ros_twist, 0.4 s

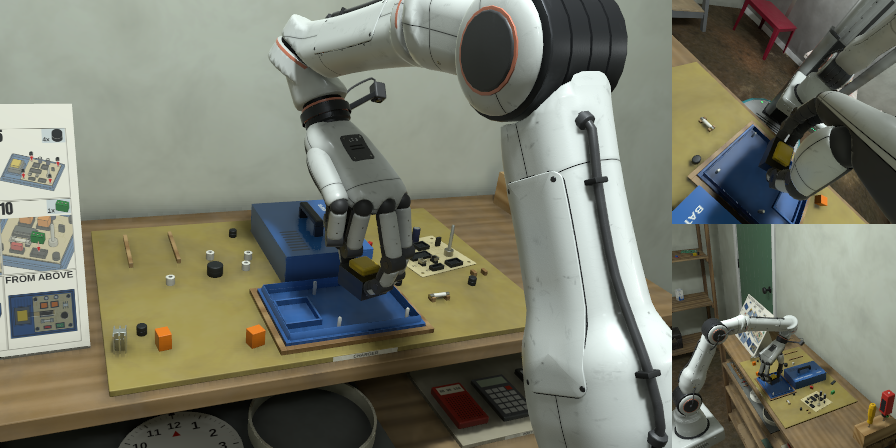R 504 -82 907, -1 -1 -100, -100 -4 1, 48, tips 22 33 176, 33 103 178, 9 103 178, -14 60 79, -31 60 72. Base. Camera -108 389 1310, 75 -52 -41, -53 -84 9

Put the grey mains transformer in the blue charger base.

twist: {linear: {x: 0.075, y: 0.162, z: -0.032}, angular: {x: 0.02, y: 0.00, z: -0.43}}
gripper: {position: 0.033}
thumb: {thumb_x: 0.000, thumb_y: 0.000, thumb_z: 0.000}
index: {index_x: 0.000, index_y: 0.000, index_z: 0.000}
middle: {middle_x: 0.000, middle_y: 0.000, middle_z: 0.000}
ring: {ring_x: 0.000, ring_y: 0.000, ring_z: 0.000}
little: {little_x: 0.000, little_y: 0.000, little_z: 0.000}
cmd_vel: {linear: {x: 0.000, y: 0.000}, angular: {z: 0.000}}
